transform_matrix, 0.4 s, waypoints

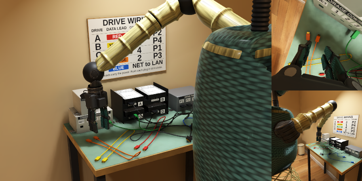R 674 180 68, -6 -1 -100, 10 -99 0, 43. Base. Camera -494 692 619, 82 -49 -30, -52 -85 -3
matrix: 0.992 0.105 -0.065 0.674 0.104 -0.994 -0.010 0.180 -0.065 0.003 -0.998 0.068; gripper: 0.043
base: 0.000 0.000 0.000

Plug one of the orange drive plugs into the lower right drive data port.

matrix: 0.993 0.105 -0.057 0.675 0.105 -0.994 -0.005 0.183 -0.057 -0.001 -0.998 0.037
